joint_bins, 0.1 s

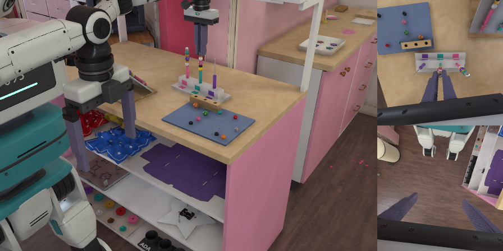R joints 113 7 -87 92 -67 94 -93, 371 37 235, 0 0 -100, 0 100 0, 128. L joints 61 112 -61 61 -82 97 -140, 150 767 180, 0 0 -100, -100 5 0, 12. Torso joints 377. Base. Camera 853 -380 665, -47 71 -52, 84 55 -1

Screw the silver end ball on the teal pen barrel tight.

128 128 128 128 128 128 128 255 128 128 128 127 128 128 128 54 128 128 128 128
